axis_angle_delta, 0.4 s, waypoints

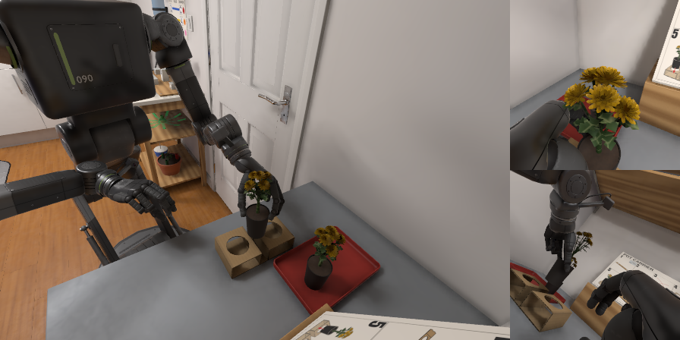R 345 -38 886, 73 23 -64, 61 19 77, 36, tips 15 21 124, 24 72 125, 6 72 125, -10 41 66, -21 39 60. L 535 97 925, 38 -49 -79, -84 -54 -7, 50, tips 15 -13 124, 24 -79 125, 6 -79 125, -10 -43 56, -22 -41 51. Base. Camera 775 -229 1339, -51 64 -58, 75 66 6

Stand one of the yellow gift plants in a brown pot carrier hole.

right position: 0.0 0.0 0.0; gripper: 3.5; thumb: 0.0 0.0 0.0; index: 0.0 0.0 0.0; middle: 0.0 -0.1 -0.1; little: 0.0 0.0 0.0
left position: -1.8 -4.0 -1.9; rotation: -0.28 0.70 -0.66 0.3; gripper: 3.5; thumb: 0.1 -1.3 -0.1; index: 0.0 0.6 -0.1; middle: 0.0 0.6 -0.2; ring: 0.0 0.1 0.0; little: 0.0 0.0 0.0
base: 0.0 0.0 0.0
